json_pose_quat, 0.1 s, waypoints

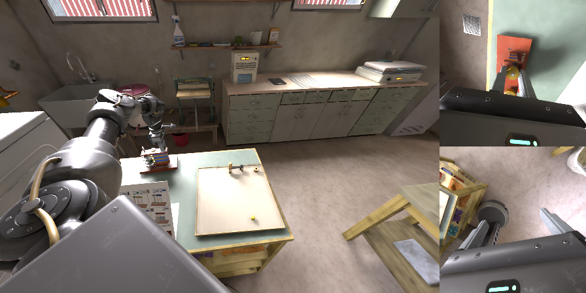R 449 -468 1203, 0 0 -100, 0 -100 0, 110. L 473 704 946, 0 -1 -100, -77 -64 1, 26. Base. Head 35 41. Camera 119 48 1545, 61 43 -66, 57 -82 0
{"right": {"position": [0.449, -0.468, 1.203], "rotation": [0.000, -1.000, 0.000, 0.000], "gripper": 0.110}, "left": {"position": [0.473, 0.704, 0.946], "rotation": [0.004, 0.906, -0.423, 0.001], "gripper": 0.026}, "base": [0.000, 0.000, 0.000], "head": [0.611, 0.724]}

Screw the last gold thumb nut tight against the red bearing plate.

{"left": {"rotation": [0.004, 0.905, -0.425, 0.001], "gripper": 0.000}, "base": [0.000, 0.000, -0.001], "head": [0.603, 0.724]}
